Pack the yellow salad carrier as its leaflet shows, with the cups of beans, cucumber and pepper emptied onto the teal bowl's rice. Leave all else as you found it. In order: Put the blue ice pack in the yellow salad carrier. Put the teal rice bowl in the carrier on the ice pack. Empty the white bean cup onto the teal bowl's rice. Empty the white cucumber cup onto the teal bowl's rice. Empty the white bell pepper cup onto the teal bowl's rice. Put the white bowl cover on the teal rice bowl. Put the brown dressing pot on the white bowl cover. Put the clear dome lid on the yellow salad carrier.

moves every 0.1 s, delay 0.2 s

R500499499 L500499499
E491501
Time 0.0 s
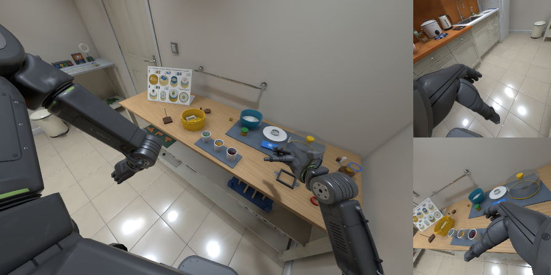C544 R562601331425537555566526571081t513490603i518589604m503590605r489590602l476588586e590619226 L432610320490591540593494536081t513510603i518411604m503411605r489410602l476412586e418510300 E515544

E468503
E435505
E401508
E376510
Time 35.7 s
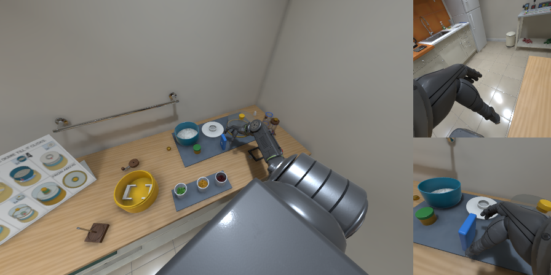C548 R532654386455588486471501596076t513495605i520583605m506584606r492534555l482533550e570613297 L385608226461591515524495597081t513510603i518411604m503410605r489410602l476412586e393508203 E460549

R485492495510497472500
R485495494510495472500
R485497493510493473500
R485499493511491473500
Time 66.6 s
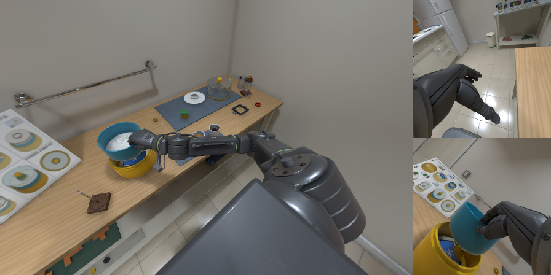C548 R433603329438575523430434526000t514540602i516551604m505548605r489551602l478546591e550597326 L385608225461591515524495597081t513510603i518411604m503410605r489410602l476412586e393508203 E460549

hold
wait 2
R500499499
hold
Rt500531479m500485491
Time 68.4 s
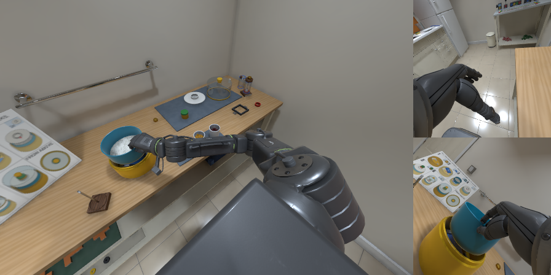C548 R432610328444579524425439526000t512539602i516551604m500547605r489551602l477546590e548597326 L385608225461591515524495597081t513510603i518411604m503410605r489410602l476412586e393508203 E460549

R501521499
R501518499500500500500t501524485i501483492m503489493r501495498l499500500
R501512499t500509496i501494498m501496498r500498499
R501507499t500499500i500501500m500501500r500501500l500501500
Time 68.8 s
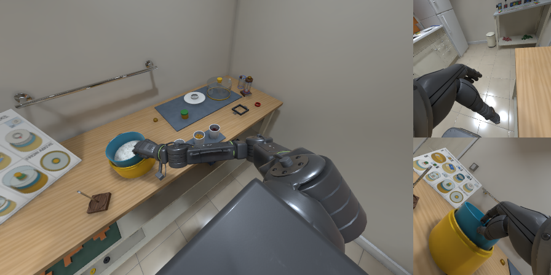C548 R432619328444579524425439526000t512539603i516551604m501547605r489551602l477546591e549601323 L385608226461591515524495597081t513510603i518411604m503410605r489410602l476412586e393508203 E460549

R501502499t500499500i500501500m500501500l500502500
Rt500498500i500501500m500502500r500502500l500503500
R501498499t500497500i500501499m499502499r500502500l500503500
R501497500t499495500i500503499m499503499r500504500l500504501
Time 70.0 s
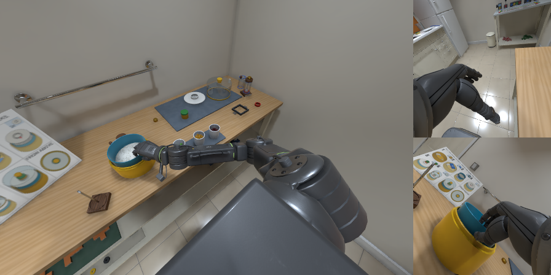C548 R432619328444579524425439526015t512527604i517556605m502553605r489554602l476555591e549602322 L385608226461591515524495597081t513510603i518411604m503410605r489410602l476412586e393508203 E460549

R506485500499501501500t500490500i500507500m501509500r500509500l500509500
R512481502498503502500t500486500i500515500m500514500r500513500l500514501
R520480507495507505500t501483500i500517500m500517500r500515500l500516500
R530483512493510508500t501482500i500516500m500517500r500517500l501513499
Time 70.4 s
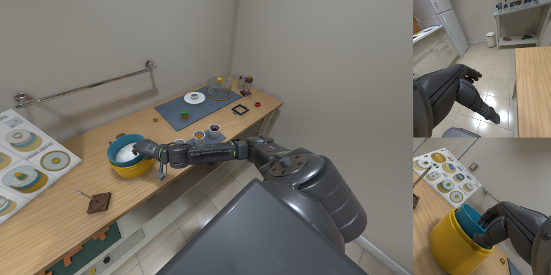C548 R435614329443579524427438528037t512515605i518566605m503564605r489564603l476567592e551600323 L385608226461591515524495597081t513510603i518411604m503410605r489410602l476412586e393508203 E460549

R540488519490515511500t500485500i500512500m500514500r500515500l501510498e537501487
R547493523487518513500
R550497526485519515500l500505498
R552500527485520515500i500501500
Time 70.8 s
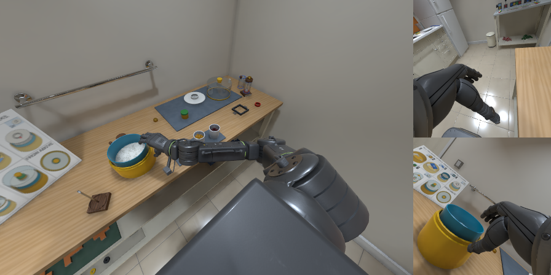C548 R446610334438575525439435545068t512499605i518580605m503580605r489581603l477579590e563600319 L385608226461591515524495597081t513510603i518411604m503410605r489410602l476412586e393508203 E460549

R552502527485520515500
R552503527484521514500e537497473
R553503527484521514500e534494474
R553504527484521514500e531493474
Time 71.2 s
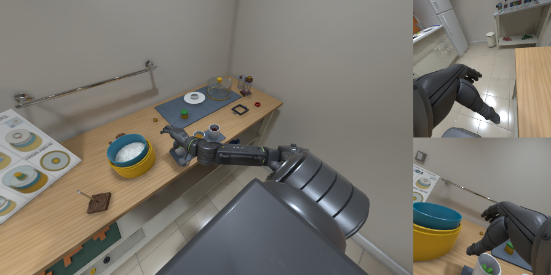C548 R464610344431568526465437569071t512498605i518581605m503581605r489582603l477582589e577600310 L385608226461591515524495597081t513510603i518411604m503410605r489410602l476412586e393508203 E460549

R553505527484521514500
R552505527483521513500
R552505527483521513500
R552505526483521513500e520492479
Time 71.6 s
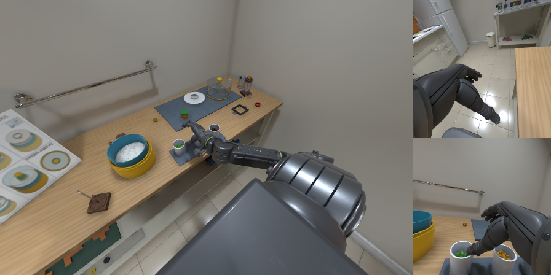C548 R484611355427561531497452588071t512498605i518581605m503581605r489582603l477582589e588597301 L385608226461591515524495597081t513510603i518411604m503410605r489410602l476412586e393508203 E460549

R552505526483521513500
R551505526482521513500
R550506526482520512500
R549508525482520512500e511492488
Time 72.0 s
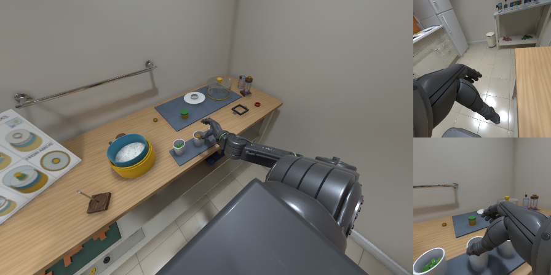C548 R499613363426557536522470593071t512498605i518581605m503581605r489582603l477582589e595594294 L385608226461591515524495597081t513510603i518411604m503410605r489410602l476412586e393508203 E460549

R544512523484518511500e508494490
R538515519486516509500e505498492
R528515513490512506500e502501494
R518513508494508504500
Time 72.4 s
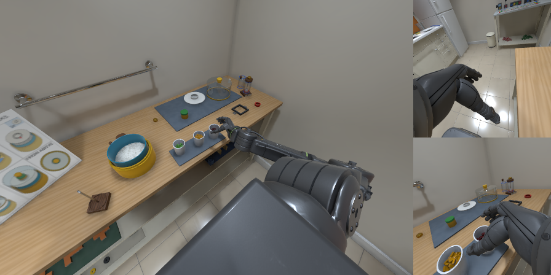C548 R515616372426554540544493590071t512498605i518581605m503581605r489582603l477582589e598591290 L385608226461591515524495597081t513510603i518411604m503410605r489410602l476412586e393508203 E460549

R509508504497504502500
hold
R501500499
hold
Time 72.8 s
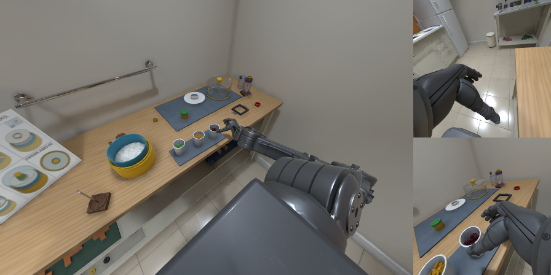C548 R519620374427554542550500586071t512498605i518581605m503581605r489582603l477582589e598592288 L385608226461591515524495597081t513510603i518411604m503410605r489410602l476412586e393508203 E460549

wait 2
Rt500498500i501503500m501502500r500494500l500498501
Rt500495499i501505499m501504500r501474494l502483504
Rt500493499i502507499m502507500r502457475l505459495
Rt500494499m502507500r502463460l506453472
Rr502480462l503471459
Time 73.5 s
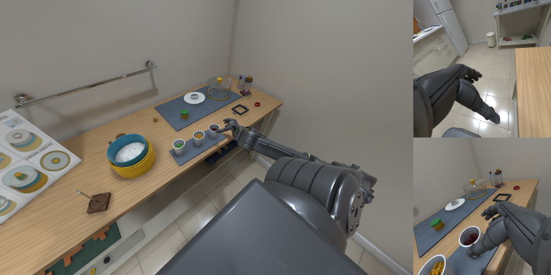C548 R519620374427554542550500586081t512492604i519588605m504587606r490544587l480550590e598592288 L385608226461591515524495597081t513510603i518411604m503410605r489410602l476412586e393508203 E460549

Rr501495478l501492470
Rl499503488
Rl500501497
R499501500t500504501i500495501m500495500r500500499l501500497
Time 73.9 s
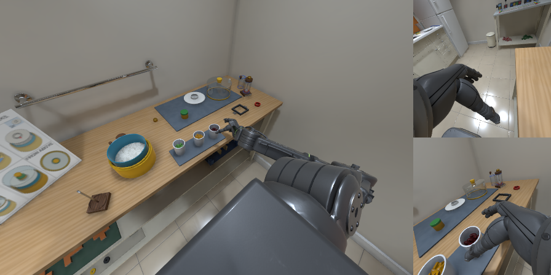C548 R519620374427554542550500586081t512490603i520589604m505590606r492534557l482533553e598592288 L385608226461591515524495597081t513510603i518411604m503410605r489410602l476412586e393508203 E460549

R497503501
R494507502t500504501i500494501
R491513504t500505500m500496500
R488517506t500506500i500496500m500496500
R487520507i500497500m500496500
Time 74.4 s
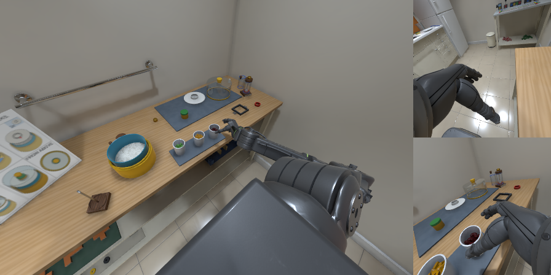C548 R518621375427554542550500586077t512494604i520583606m505585605r492534556l482532550e596594289 L385608226461591515524495597081t513510603i518411604m503410605r489410602l476412586e393508203 E460549

R488519506t500505500i500497500m500495500
R490516505t500505500i500497500m500495500e488511505
R493512503t500505500i500497500m500495500e491507504
R495508502t500505500i500497500m500495500
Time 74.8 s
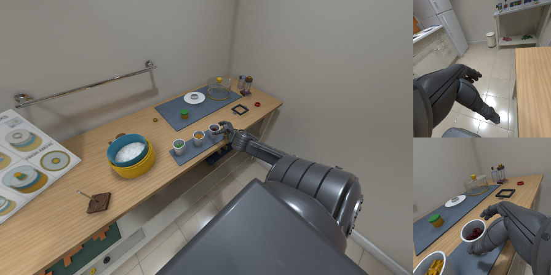C548 R514629377427554542550500586065t512501604i520579606m505579605r492534556l482532550e591600291 L385608226461591515524495597081t513510603i518411604m503410605r489410602l476412586e393508203 E460549

Rt500505500i500497500m500495500
Rt500505500i500497500m500495500
Rt501500500i500497500m500495500
Rt500499500i500497500m500500499
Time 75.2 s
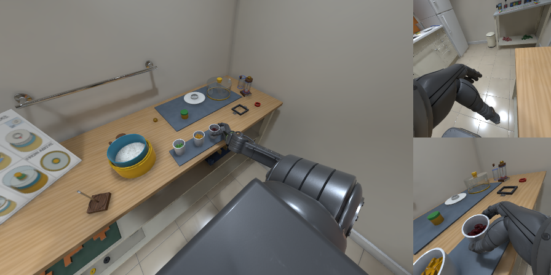C548 R512631378427554542550500586055t512506604i520575606m505573605r492534556l482532550e589601291 L385608226461591515524495597081t513510603i518411604m503410605r489410602l476412586e393508203 E460549

Ri500497500
Ri500497500m500501500
Rt500505500i500499500m500497500
Rt501514500i500496500m500493500r500500498l500500498
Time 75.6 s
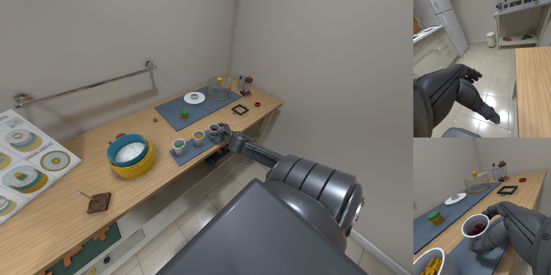C548 R512631378427554542550500586054t513505604i520572606m505572605r492534556l482532550e589601291 L385608226461591515524495597081t513510603i518411604m503410605r489410602l476412586e393508203 E460549

Rt501522498i500492500m500490499
Rt501522497i499490499m500490498r500500497l501500498
R500498499t501522497i499488499m500488498l501500498
R500496499t501521497r500500498
R500491499r500500498l500500498
R499485499501499499500t502521497r500500498l500500498
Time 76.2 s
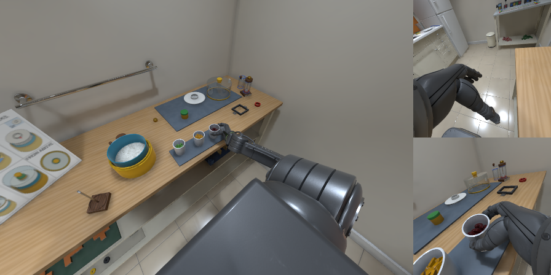C548 R512631378427554542550500586050t512508605i520572605m506571605r492533552l483532547e589601291 L385608226461591515524495597081t513510603i518411604m503410605r489410602l476412586e393508203 E460549

R496477498501498499500
R492469497502496498500r500500498l500501498e507484515
R486462496503494498500e507480519
R480459495504491497500e505477524
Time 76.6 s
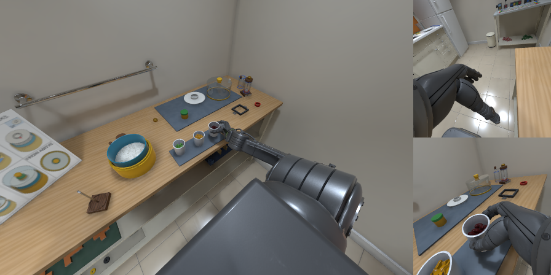C548 R511624378427555541548499587050t512508605i520572605m506571605r492533550l482533545e591598294 L385608226461591515524495597081t513510603i518411604m503410605r489410602l476412586e393508203 E460549

R473460493505488496500i499489499r500501498l500501499e502477526
R467464492507485495500e498479527
R462471491508483494500e493482528
R459479490508482493500e488487527
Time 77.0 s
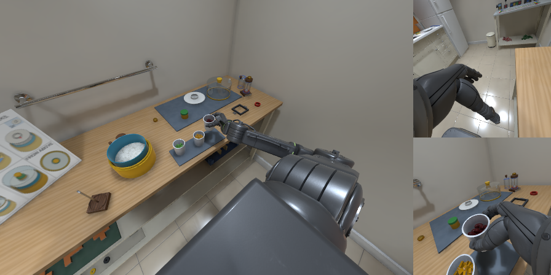C548 R500610376425556533534490594050t512508605i519571605m506571605r492534548l482534543e592590303 L385608226461591515524495597081t513510603i518411604m503410605r489410602l476412586e393508203 E460549

R458486489508481493500r500501499l500501499e485492525
R457491489509481493500e482497523
R456493489509480493500
R455494490509480493500
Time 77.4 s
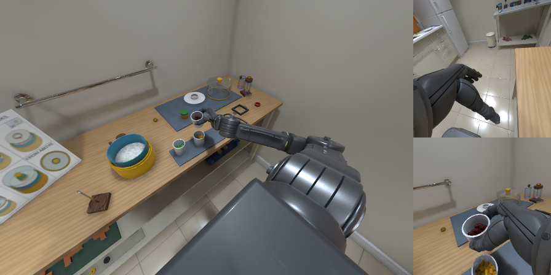C548 R487605372424560524514480597050t512508605i519571605m506571605r492535547l482535543e587587312 L385608226461591515524495597081t513510603i518411604m503410605r489410602l476412586e393508203 E460549

R455494490509480493500m499489498r499501500
R455494489509480493500
R455494489509480493500
R455495489508480493500
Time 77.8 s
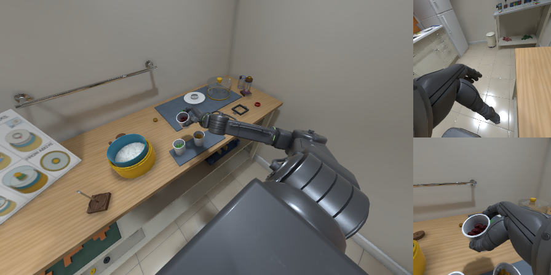C548 R471604369425565512489469594050t513508605i519571605m505571605r491536547l482535542e579588319 L385608226461591515524495597081t513510603i518411604m503410605r489410602l476412586e393508203 E460549

R454495489508480493500
R454494489509480493500
R454494489509480493500
R454494488509480493500
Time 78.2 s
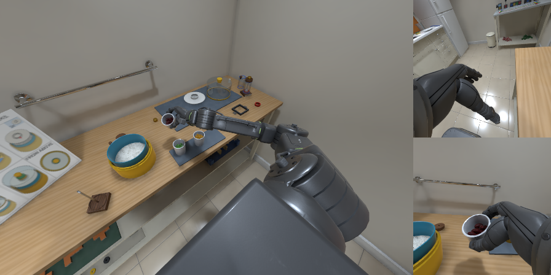C548 R455603365430571502464462585050t513508605i519571605m505570605r491536547l482535542e568587326 L385608226461591515524495597081t513510603i518411604m503410605r489410602l476412586e393508203 E460549

R454494488509480493500
R454494489509480493500e459481521
R454493489509480493500e457477520
R454494488509480493500e455475518
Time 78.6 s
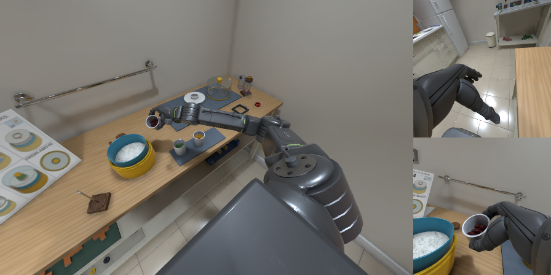C548 R439602361437577493442458570050t513508605i519571605m505570605r491536547l482535542e554583333 L385608226461591515524495597081t513510603i518411604m503410605r489410602l476412586e393508203 E460549

R455494488509481493500
R458495489508482494500
R463495490507484495500
R469496492506487496500
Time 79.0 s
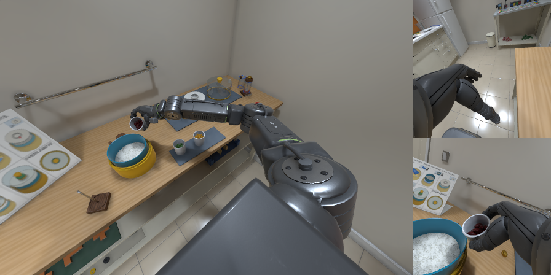C548 R424600358446583488424458550050t513508605i519571605m505570605r491536547l482535542e539575339 L385607225461591515524495597081t513510603i518411604m503410605r489410602l476412586e393508203 E460549

R477497494505491496500
R485498496503494497500
R492499497502496499500
R497499498501498500500
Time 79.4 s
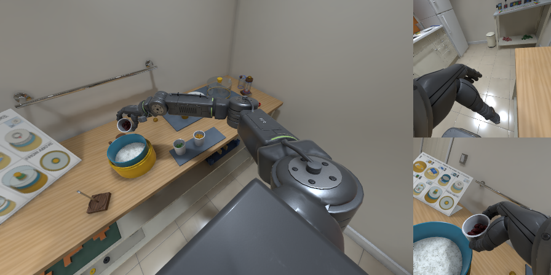C548 R415600355452587486416460536050t513508605i519571605m505570605r491536547l482535542e529570339 L385608225461591515524495597081t513510603i518411604m503410605r489410602l476412586e393508202 E460549

hold
hold
hold
Rt500522497
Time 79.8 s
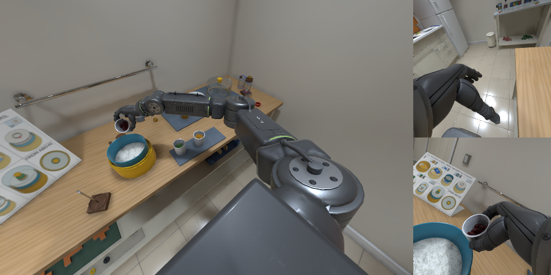C548 R414600355453587486415460535050t513508605i519571605m505570605r491536547l482535542e528570339 L385607225461591515524495597081t513510603i518411604m503410605r489410602l476412586e393508202 E460549

hold
R501499498501500500500
R502499498503500500500
R502500497507501500500
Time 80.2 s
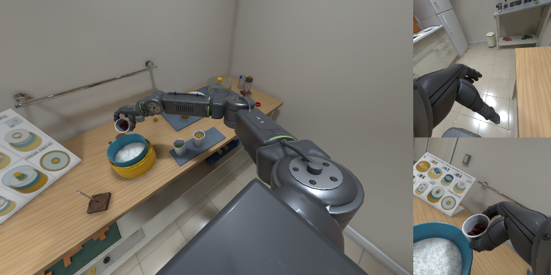C548 R414600355453587486415459535050t512508605i519571605m505570605r491536547l482535542e528570339 L385608225461591515524495597081t513510603i518411604m503410605r489410602l476412586e393508202 E460549

R502501496511501500500
R502502494516501500500
R502503493519500501500
R502503492522500501500
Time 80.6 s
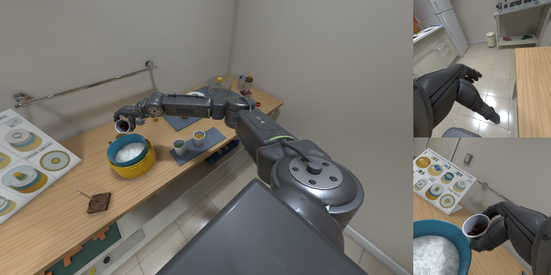C548 R414601354453588500416455529050t512508605i519571605m505570605r491536547l482535542e529571339 L385608225461591515524495597081t513510603i518411604m503410605r489410602l476412586e393508202 E460549

R502503491523500502500
R502504490524500502500
R502505490524500502500
R502506489524500502500
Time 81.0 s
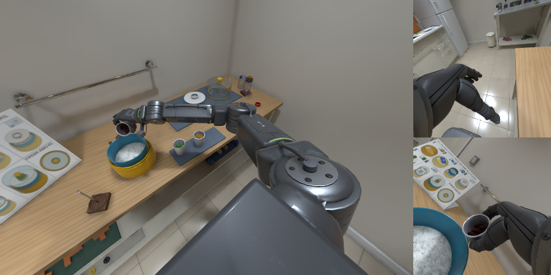C548 R414602353451585521416448517050t512508605i519571605m505570605r491536547l482535542e530578337 L385608225461591515524495597081t513510603i518411604m503410605r489410602l476412586e393508202 E460549

R501507489523500502500
R501508488523501502500
R502508488524501502500
R502509487524500502500
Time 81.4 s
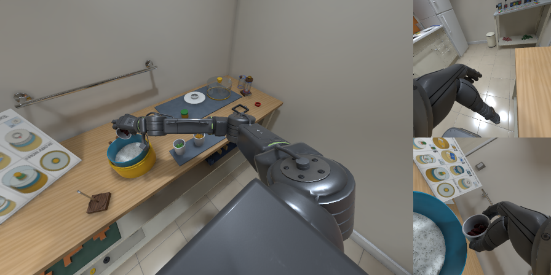C548 R414604350450575544417444502050t512508605i519571605m505570605r491536547l482535542e531587333 L385608225461591515524495597081t513510603i518411604m503410605r489410602l476412586e393508203 E460549

R502509488524500502500e501522485
R502510488523500502500
R502509488522500502500
R502509489521500502500
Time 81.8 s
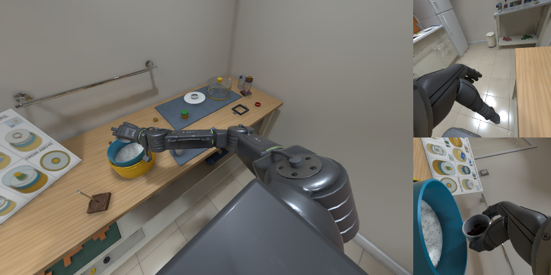C548 R415608347449558563419444486050t512508605i519571605m505570605r491536547l482535542e531595328 L385608225461591515524495597081t513510603i518411604m503410605r489410602l476412586e393508203 E460549

R502508491519500502500
R501507491518500501500
R502506493517500501500
R502505493516500501500
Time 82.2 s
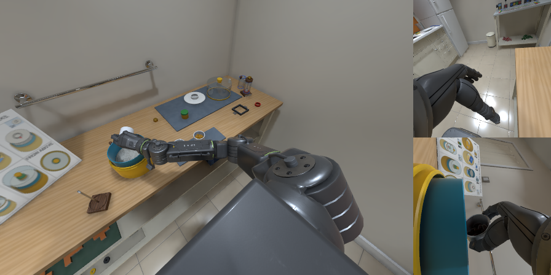C548 R415610343448538576420448471050t512508605i519571605m505570605r491536547l482535542e532602322 L385608226461591515524495597081t513510603i518411604m503410605r489410602l476412586e393508203 E460549

R502503493516500502500
R502500493516500502500e500509492
R503499494516500501500e500506494
R503498495516500501500e500505495
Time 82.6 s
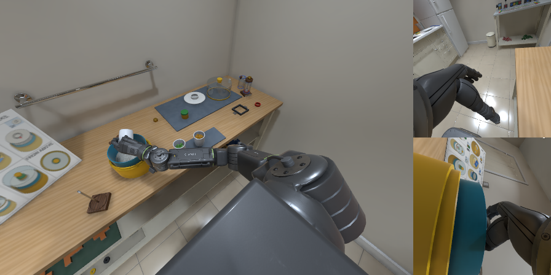C548 R415611341447522582421453461050t512508605i519571605m505570605r491536547l482535542e532607318 L385608226461591515524495597081t513510603i518411604m503410605r489410602l476412586e393508203 E460549

R503497495516500501500e501504495
R503495495516500502500t502523496
R503493495516500502500
R504493495517500502500
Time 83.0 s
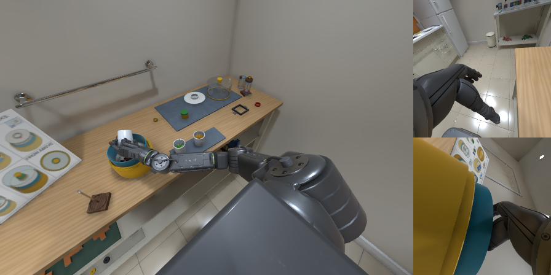C548 R416610340447507584421460454050t512508605i519571605m505570605r491536547l482535542e533608316 L385608226461591515524495597081t513510603i518411604m503410605r489410602l476412586e393508203 E460549

R504493494517500501500
R504492494518500501500
R503492495517500501500
R503492496515500502500
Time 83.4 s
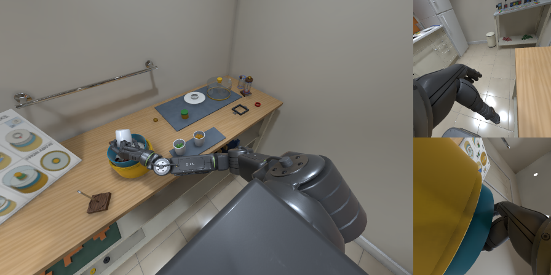C548 R417607338447489584422469446050t513508604i519572605m505571605r491536547l482535542e533608316 L385608226461591515524495597081t513510603i518411604m503410605r489410602l476412586e393508203 E460549

R502494497512500501500
R502496498508500501500
hold
hold
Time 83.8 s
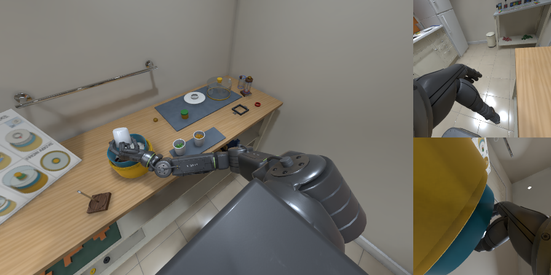C548 R417604337447475581422477442050t513508604i519572605m505571605r491536547l482535542e533607317 L385608226461591515524495597081t513510603i518411604m503410605r489410602l476412586e393508203 E460549

hold
R501498500497500499500
R500496501494500499500
R500493503488500498500
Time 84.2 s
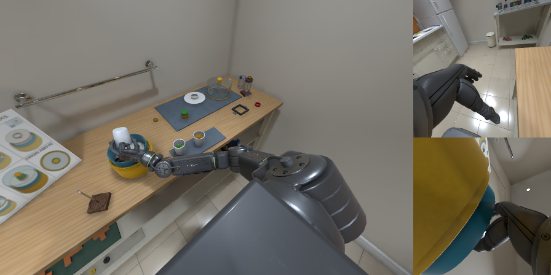C548 R417604337447475581422477442050t513508604i519572605m505571605r491536547l482535542e533607317 L385608226461591515524495597081t513510603i518411604m503410605r489410602l476412586e393508203 E460549

R499491504482500498500e500500500
R500488506476499497500
R501487507473499498500
R507488508473500501500
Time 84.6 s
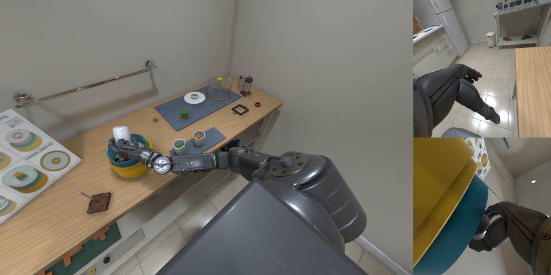C548 R417602339446496584421467448050t513508604i519572605m505571605r491536547l482535542e534607317 L385608226461591515524495597081t513510603i518411604m503410605r489410602l476412586e393508203 E460549

R515492510473502505500
R525495512475504511500
R533498514476507515500
R538499515478508518500e526516481
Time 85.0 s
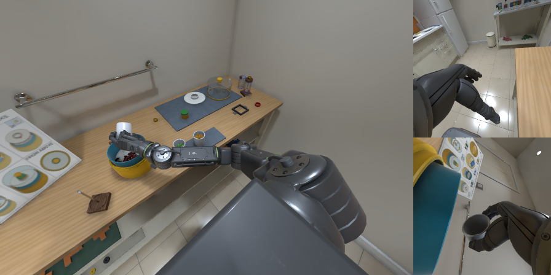C548 R421600342447518583423450462050t513508604i519572605m505571605r491536547l482535542e538606319 L385608226461591515524495597081t513510603i518411604m503410605r489410602l476412586e393508203 E460549

R540501515478509519500e526515479
R541502515478510519500
R541503516478510519500
R541503516478510519500
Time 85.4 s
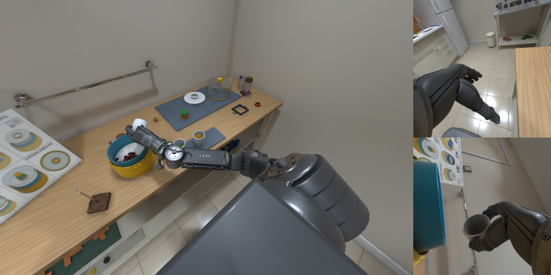C548 R434601348450530581434426487050t513508604i519572605m505570605r491536547l482535542e547612312 L385608226461591515524495597081t513510603i518411604m503410605r489410602l476412586e393508203 E460549

R541503516478510519500
R542503516478510519500t500523496i500489499e522507481
R542502516479510519500e521505482
R542502516479510520500e520503483
